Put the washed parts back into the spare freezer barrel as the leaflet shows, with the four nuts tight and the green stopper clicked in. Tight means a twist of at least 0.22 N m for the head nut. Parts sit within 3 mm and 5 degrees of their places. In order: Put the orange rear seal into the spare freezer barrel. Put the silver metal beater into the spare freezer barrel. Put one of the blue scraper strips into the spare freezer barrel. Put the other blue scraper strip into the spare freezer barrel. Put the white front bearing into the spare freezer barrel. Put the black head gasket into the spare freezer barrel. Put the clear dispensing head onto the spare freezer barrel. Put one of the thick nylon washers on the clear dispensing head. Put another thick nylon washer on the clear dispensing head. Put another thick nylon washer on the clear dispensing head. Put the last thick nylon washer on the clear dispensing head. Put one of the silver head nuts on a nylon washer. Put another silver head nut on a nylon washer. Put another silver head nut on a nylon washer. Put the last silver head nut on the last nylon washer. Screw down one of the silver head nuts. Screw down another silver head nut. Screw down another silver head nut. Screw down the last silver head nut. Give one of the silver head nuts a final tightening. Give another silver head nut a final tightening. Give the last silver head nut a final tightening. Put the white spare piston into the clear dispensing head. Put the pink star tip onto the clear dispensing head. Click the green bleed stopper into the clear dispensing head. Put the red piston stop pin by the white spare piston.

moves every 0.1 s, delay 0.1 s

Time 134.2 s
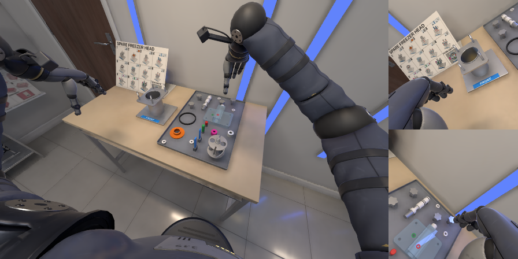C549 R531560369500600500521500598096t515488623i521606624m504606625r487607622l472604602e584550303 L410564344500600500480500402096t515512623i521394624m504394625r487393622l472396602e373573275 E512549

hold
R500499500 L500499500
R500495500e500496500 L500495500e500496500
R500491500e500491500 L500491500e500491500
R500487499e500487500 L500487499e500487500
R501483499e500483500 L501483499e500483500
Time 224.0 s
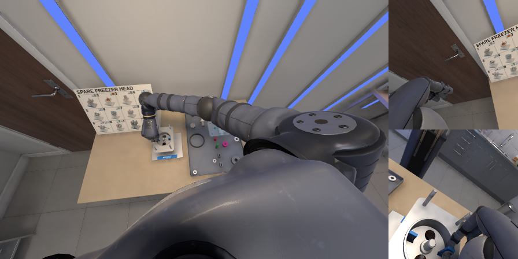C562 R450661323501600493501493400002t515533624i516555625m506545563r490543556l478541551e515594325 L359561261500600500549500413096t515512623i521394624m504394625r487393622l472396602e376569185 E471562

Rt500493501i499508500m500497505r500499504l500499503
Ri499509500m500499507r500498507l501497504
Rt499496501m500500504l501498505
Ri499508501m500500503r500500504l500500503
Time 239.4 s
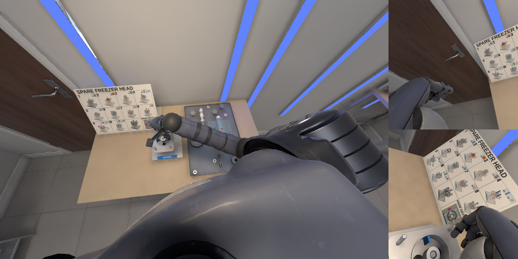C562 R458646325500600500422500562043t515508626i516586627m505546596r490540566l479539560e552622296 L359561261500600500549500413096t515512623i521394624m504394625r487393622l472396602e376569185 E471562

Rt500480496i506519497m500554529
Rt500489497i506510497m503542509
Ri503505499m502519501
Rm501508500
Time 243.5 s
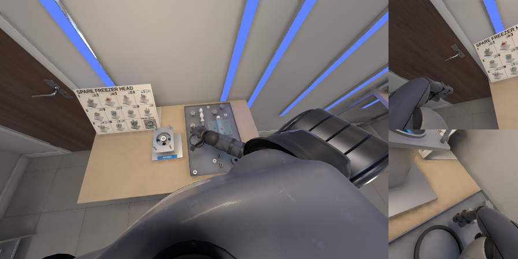C562 R505685335499600502447498585096t515488623i524606624m506606626r490540566l479539560e587617275 L359561261500600500549500413096t515512623i521394624m504394625r487393622l472396602e376569185 E471562

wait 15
R500507500
R500513500
R500514500
R500511500
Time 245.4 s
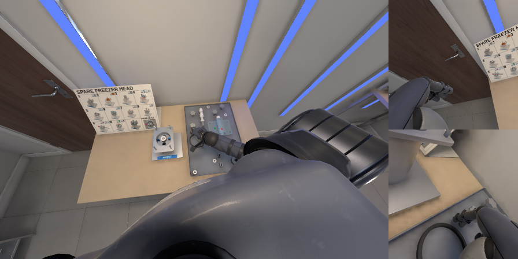C562 R505689335499600502447498585096t515488623i524606624m506606626r490540566l479539560e585618274 L359561261500600500549500413096t515512623i521394624m504394625r487393622l472396602e376569185 E471562

R500506500
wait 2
Rt500508502i500492501m500496500
Rm500495500
hold
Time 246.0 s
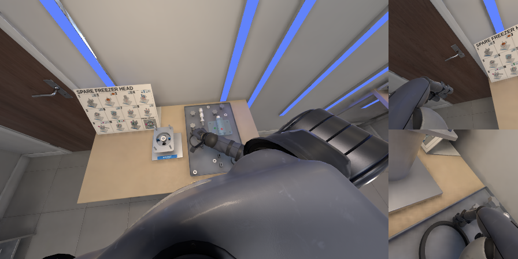C562 R505690335499600502447497585096t515490623i524601625m506604625r490540566l479539560e585618274 L359561261500600500549500413096t515512623i521394624m504394625r487393622l472396602e376569185 E471562

Rt501504501i500499501m500495500
Rt501505501i500496501m500499500
Rt501509502i500493501m500498500r500500499l500501499
Rt500514503i500491501m500496501r500500497l501500497
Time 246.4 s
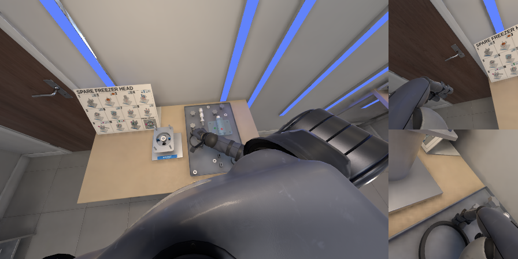C562 R505690335499600502447498585096t515490623i524601625m506602625r490540566l479539560e585618274 L359561261500600500549500413096t515512623i521394624m504394625r487393622l472396602e376569185 E471562

Rt500516503m500495501
Rt500517503i499491502m500494501r500500497l501500497
Rt501516503i499490502r500500497l501500497
hold
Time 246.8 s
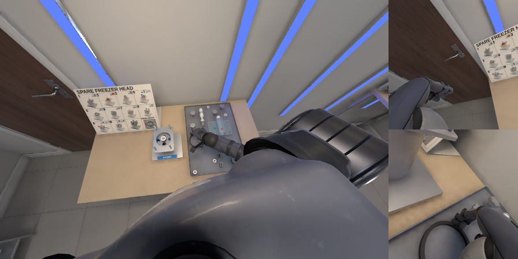C562 R505690335499600502447498585094t514492624i524601625m506601625r490540562l479539556e585618274 L359561261500600500549500413096t515512623i521394624m504394625r487393622l472396602e376569185 E471562

Rr500500497l500500498
Rr500501497l500500498
R501500500
R500494500500499500500r500501498l500501498
